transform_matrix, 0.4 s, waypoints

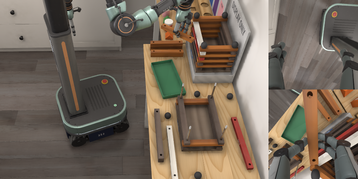R 419 -387 1038, 0 -1 -100, 86 50 0, 18, tips 0 -19 145, 12 16 146, -12 16 146. L 0 300 677, 0 0 -100, 0 -100 0, 126, tips 0 75 145, 12 -74 147, -12 -74 147. Base. Camera -235 -1411 2044, 24 59 -77, 93 -37 1
right matrix: -0.503 0.864 0.000 0.419 0.864 0.503 -0.005 -0.387 -0.005 -0.003 -1.000 1.038; gripper: 0.018; thumb: 0.000 -0.019 0.145; index: 0.012 0.016 0.146; middle: -0.012 0.016 0.146
left matrix: 1.000 0.000 -0.002 0.000 0.000 -1.000 0.001 0.300 -0.002 -0.001 -1.000 0.677; gripper: 0.126; thumb: 0.000 0.075 0.145; index: 0.012 -0.074 0.147; middle: -0.012 -0.074 0.147
base: 0.000 0.000 0.000

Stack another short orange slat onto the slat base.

right matrix: 0.239 0.971 -0.005 0.414 0.971 -0.239 -0.001 -0.482 -0.003 -0.004 -1.000 1.068; gripper: 0.003; thumb: 0.000 0.010 0.130; index: 0.012 -0.007 0.136; middle: -0.012 -0.006 0.136
left matrix: 1.000 0.000 -0.001 -0.001 0.000 -1.000 0.001 0.301 -0.001 -0.001 -1.000 0.677
